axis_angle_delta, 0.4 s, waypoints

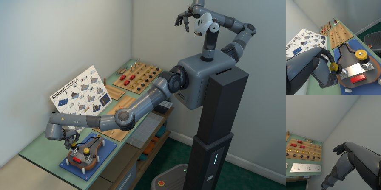R 551 -253 500, 0 0 -100, 100 0 0, 96, tips 17 -13 122, 29 106 123, 6 107 125, -18 107 121. L 255 704 132, 0 -1 -100, -64 77 -1, 10, tips 16 -27 108, 25 -63 109, 6 -44 64, -13 -42 58. Base. Camera -789 953 1287, 65 -44 -62, -54 -84 3

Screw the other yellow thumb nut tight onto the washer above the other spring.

right position: -0.1 -0.1 0.0
left rotation: 0.05 0.31 -0.95 2.0; gripper: 1.4; thumb: 0.0 0.3 -0.1; index: 0.0 -0.3 -0.1; middle: 0.0 0.0 0.1; ring: 0.0 0.0 0.0
base: 0.0 0.0 0.0
